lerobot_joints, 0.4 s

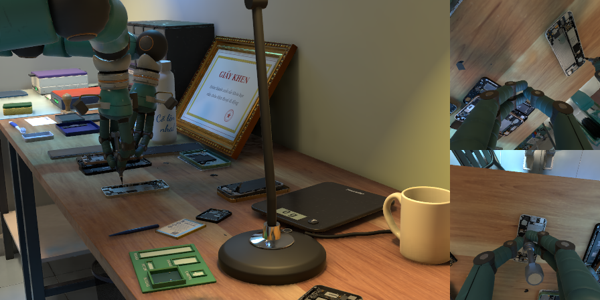R joints 117 53 -90 100 96 -76 -27, 509 -89 71, 0 0 -100, -15 99 0, 3, tips 0 -9 145, 12 9 146, -12 13 145. L joints 108 31 -73 51 -78 94 -95, 581 45 56, -29 -12 -95, -70 -65 29, 0, tips 0 6 145, 12 -4 146, -12 -3 146. Torso joints 381. Base. Camera 172 -1255 391, 43 87 -25, 90 -45 -2
{"right_j1.pos": 117.4, "right_j2.pos": 52.8, "right_j3.pos": -90.4, "right_j4.pos": 99.7, "right_j5.pos": 96.2, "right_j6.pos": -75.8, "right_j7.pos": -27.3, "right_grip.pos": 2, "right_thumb_x.pos": 0.0, "right_thumb_y.pos": -9.2, "right_thumb_z.pos": 144.9, "right_index_x.pos": 11.5, "right_index_y.pos": 8.8, "right_index_z.pos": 145.7, "right_middle_x.pos": -11.5, "right_middle_y.pos": 13.2, "right_middle_z.pos": 145.5, "left_j1.pos": 107.9, "left_j2.pos": 31.3, "left_j3.pos": -73.1, "left_j4.pos": 50.9, "left_j5.pos": -77.8, "left_j6.pos": 93.9, "left_j7.pos": -95.1, "left_grip.pos": 0, "left_thumb_x.pos": 0.0, "left_thumb_y.pos": 5.7, "left_thumb_z.pos": 145.1, "left_index_x.pos": 11.5, "left_index_y.pos": -3.9, "left_index_z.pos": 146.2, "left_middle_x.pos": -11.5, "left_middle_y.pos": -3.2, "left_middle_z.pos": 146.3, "t1.pos": 381.2, "forward.pos": 0.0, "left.pos": 0.0, "turn_left.pos": 0.0}

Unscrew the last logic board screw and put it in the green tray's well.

{"right_j1.pos": 117.9, "right_j2.pos": 52.2, "right_j3.pos": -91.4, "right_j4.pos": 99.2, "right_j5.pos": 96.8, "right_j6.pos": -75.3, "right_j7.pos": 18.7, "right_grip.pos": 0, "right_thumb_x.pos": 0.0, "right_thumb_y.pos": 11.6, "right_thumb_z.pos": 134.0, "right_index_x.pos": 11.5, "right_index_y.pos": -1.9, "right_index_z.pos": 140.9, "right_middle_x.pos": -11.5, "right_middle_y.pos": -9.7, "right_middle_z.pos": 134.5, "left_j1.pos": 107.7, "left_j2.pos": 31.1, "left_j3.pos": -73.2, "left_j4.pos": 50.7, "left_j5.pos": -77.8, "left_j6.pos": 93.8, "left_j7.pos": -95.2, "left_grip.pos": 0, "left_thumb_x.pos": 0.0, "left_thumb_y.pos": 3.9, "left_thumb_z.pos": 144.4, "left_index_x.pos": 11.5, "left_index_y.pos": -2.4, "left_index_z.pos": 145.4, "left_middle_x.pos": -11.5, "left_middle_y.pos": -1.6, "left_middle_z.pos": 145.9, "t1.pos": 382.0, "forward.pos": 0.2, "left.pos": 0.0, "turn_left.pos": 0.0}
